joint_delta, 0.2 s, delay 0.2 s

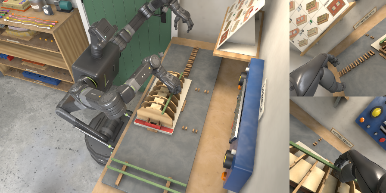R joints 128 23 -94 105 76 -84 82, 524 -19 131, 3 1 -100, 100 2 3, 6, tips 15 38 123, 23 58 125, 6 58 125, -10 42 56, -22 42 51. L joints 141 74 -86 102 91 -98 27, 452 400 242, -2 3 -100, -100 0 2, 62, tips 15 -8 124, 24 -85 126, 7 -85 126, -10 -40 66, -21 -39 59. Torso joints 159. Base. Camera 755 -819 1071, -30 58 -76, 92 37 -8

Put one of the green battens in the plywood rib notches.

R493502496506492503505494t501511496i499494498m499495498r500500501l501500500 L500500500500500500500501t500500500i500500500m500500500r500500499l500500500 B500500500
